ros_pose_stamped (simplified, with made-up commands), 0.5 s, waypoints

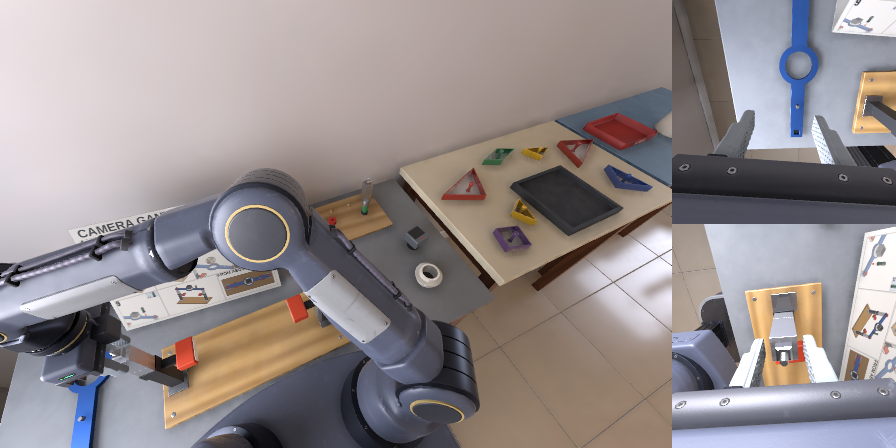R 303 266 246, 0 1 -100, 100 -2 0, 40. L 388 503 261, 0 -1 -100, -12 -99 1, 62. Base. Camera 42 -28 759, 57 -26 -78, -41 -91 0
right_pose: {position: {x: 0.3026, y: 0.2661, z: 0.2455}, orientation: {x: -0.714, y: -0.700, z: -0.001, w: 0.003}}
right_gripper: {position: 0.0404}
left_pose: {position: {x: 0.3885, y: 0.5032, z: 0.2615}, orientation: {x: 0.998, y: -0.060, z: 0.001, w: 0.003}}
left_gripper: {position: 0.0618}
base: {forward: 0.0000, left: 0.0000, turn_left: 0.000}

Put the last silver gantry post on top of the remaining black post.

right_pose: {position: {x: 0.3150, y: 0.2108, z: 0.2946}, orientation: {x: -0.773, y: -0.634, z: -0.001, w: -0.001}}
right_gripper: {position: 0.0524}
left_pose: {position: {x: 0.3886, y: 0.5030, z: 0.2615}, orientation: {x: 0.998, y: -0.060, z: 0.000, w: 0.003}}
